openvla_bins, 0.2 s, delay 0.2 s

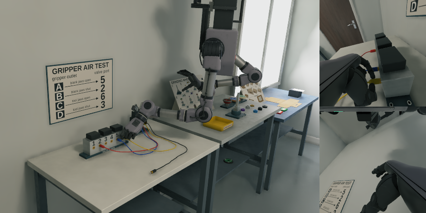R 145 -165 2012, -92 23 -31, -19 -97 -14, 96, tips 15 -12 123, 26 105 124, 5 106 125, -16 106 122, -40 102 103. L -195 183 1716, -39 84 39, 43 -21 88, 3, tips 12 -33 108, 22 -57 110, 5 -45 63, -12 -43 56, -28 -40 51. Base. Camera 746, 5 -95 -30

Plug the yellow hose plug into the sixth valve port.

128 128 128 128 128 128 255 128 128 128 128 128 128 128 128 128 128 128 128 128 128 128 148 133 101 142 98 116 39 130 133 129 129 122 128 128 129 133 128 130 132 128 129 131 128 128 128
